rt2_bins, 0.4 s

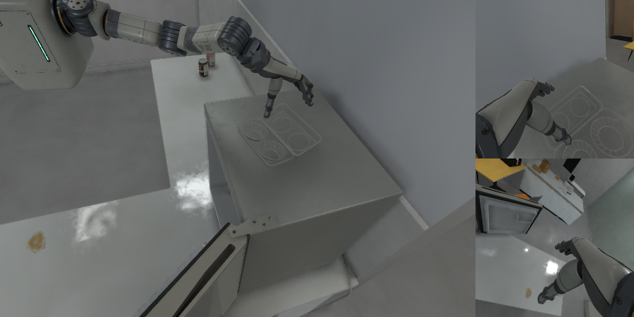R 382 34 791, 0 0 -100, 100 0 0, 96, tips 15 -12 123, 21 106 124, 4 106 125, -13 107 122, -28 104 102. L 405 713 599, 21 19 -96, 12 -98 -17, 96, tips 15 12 123, 21 -106 124, 4 -106 125, -13 -107 122, -28 -104 102. Camera 901 482 1007, -63 14 -76, 16 99 5

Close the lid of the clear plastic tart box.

0 128 128 128 128 128 128 0 128 128 128 128 128 128 128 128 128 128 128 128 128 128 128 126 126 107 127 129 128 0 128 128 128 128 128 128 128 128 128 128 128 128 128 128 128
